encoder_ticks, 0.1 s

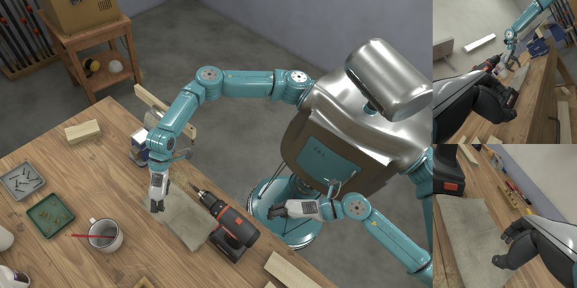R joints 99 54 -92 72 101 -52 -15, 634 -339 49, -4 3 -100, 87 50 -2, 40, tips 15 19 124, 21 74 125, 4 74 125. L joints 92 36 -86 133 36 -57 67, 439 -25 110, 21 -33 -92, -67 64 -38, 31, tips 15 -24 124, 21 -70 125, 4 -70 125. Torso joints 248. Camera 819 -32 886, -47 -32 -82, -66 75 8
3173,2662,1004,2864,3203,1451,1872,40,15,19,124,21,74,125,4,74,125,3094,2462,1074,3561,2453,1402,2809,31,15,-24,124,21,-70,125,4,-70,125,248

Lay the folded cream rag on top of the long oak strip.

3200,2661,959,2865,3227,1468,1868,40,15,19,124,21,74,125,4,74,125,3094,2462,1074,3560,2453,1402,2809,31,15,-24,124,21,-71,125,4,-70,125,248
